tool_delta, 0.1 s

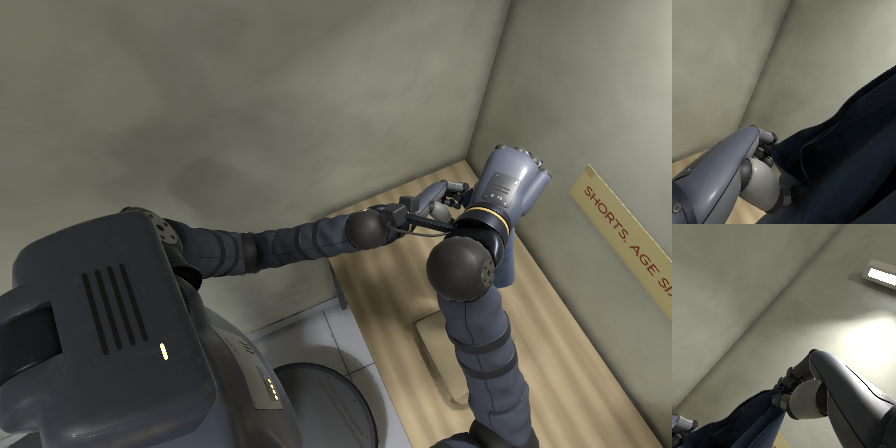R 199 564 364, 39 76 52, 37 -64 67, 0, tips 17 39 125, 22 54 127, 3 48 126, -12 47 122, -28 49 109. L 195 772 409, 88 42 -21, -23 0 -97, 40, tips 15 -19 124, 21 -74 125, 4 -74 125, -12 -75 122, -28 -77 109. Base. Camera 1916, -8 89 46, 100 9 0

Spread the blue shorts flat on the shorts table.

R500500500t503538480i497478490m502489494r500500500l500501500 L501500499500500500492t500496500i500505500m500505500r500505500l500504500 B500500500
